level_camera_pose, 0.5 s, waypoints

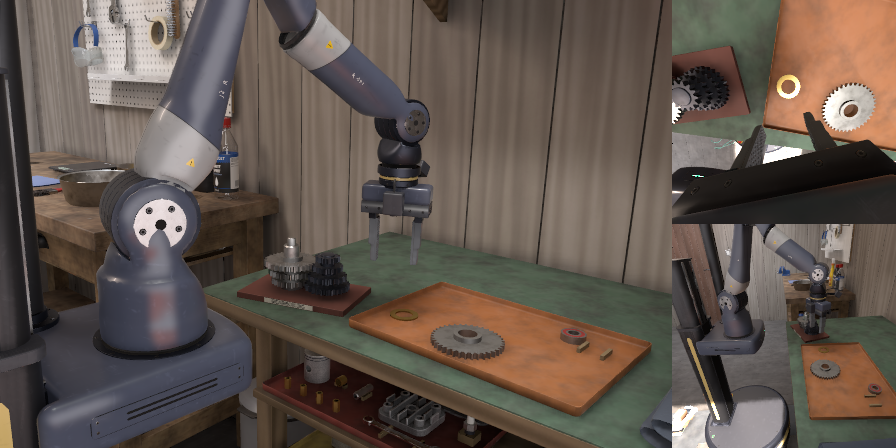R 104 298 998, -1 100 1, 96 1 -27, 57. Base. Camera 422, 1 24 97, 100 -2 0
R526575499499600501596501473057 B500500500

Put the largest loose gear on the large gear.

R554590478500600500597500474056
